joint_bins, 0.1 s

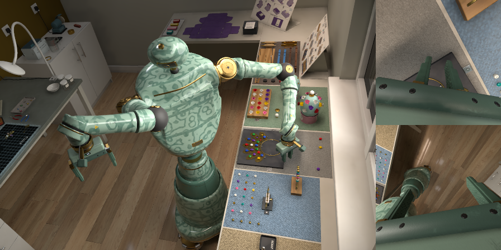R joints 118 -14 68 91 -1 154 27, 362 -448 585, 0 0 -100, 0 -100 0, 110. L joints 45 71 -81 103 82 -67 59, 337 401 59, 1 0 -100, 3 -100 0, 28. Torso joints 408. Base. Camera 1184 -343 1397, -70 21 -68, 43 89 -16

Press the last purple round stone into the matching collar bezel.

129 128 128 127 128 128 128 255 134 122 129 107 139 127 136 65 127 128 128 128
